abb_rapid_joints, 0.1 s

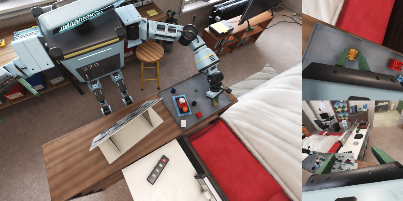R joints 57 79 20 141 -91 72 33, 387 -299 489, 86 39 -34, 42 -91 2, 110. L joints 105 63 -112 62 -82 37 7, 589 599 27, 44 7 -89, 15 -99 0, 30. Torso joints 444. Base. Camera 775 -24 896, -42 24 -87, 48 88 1
T_ROB_R: MoveAbsJ [56.7,78.6,19.9,140.9,-90.6,72.3,32.9], vmax, fine, tool0;
T_ROB_R: g_MoveTo 110.0;
T_ROB_L: MoveAbsJ [104.7,63.4,-112.1,61.6,-82.4,36.8,7.1], vmax, fine, tool0;
T_ROB_L: g_MoveTo 30.0;
Set_torso [444.2];
Set_base [0.0,0.0,0.0];

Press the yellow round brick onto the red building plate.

T_ROB_R: MoveAbsJ [56.6,78.6,19.9,140.9,-90.6,72.4,32.9], vmax, fine, tool0;
T_ROB_L: MoveAbsJ [105.5,63.9,-112.0,62.4,-82.9,37.6,7.5], vmax, fine, tool0;
T_ROB_L: g_MoveTo 0.5;
Set_base [0.0,-0.1,0.0];
